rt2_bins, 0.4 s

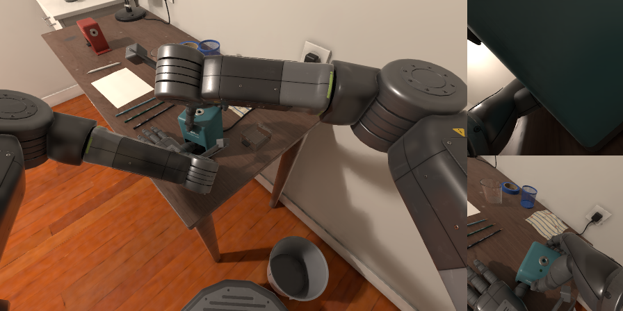R 552 112 878, 11 23 -97, 91 -42 0, 80, tips 15 -1 125, 21 94 126, 4 95 125, -13 94 121, -27 94 107. L 525 217 726, 31 30 -90, -56 -71 -43, 96, tips 123 -19 41, 27 -143 97, 5 -153 102, -18 -145 97, -39 -123 85. Camera 167 6 1238, 59 4 -81, 5 -100 -1

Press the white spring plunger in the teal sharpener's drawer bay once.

0 128 128 128 128 128 128 81 128 128 128 128 128 128 128 128 128 128 128 128 128 128 128 130 128 129 128 128 128 0 128 128 128 128 128 128 128 128 128 128 128 128 128 128 128
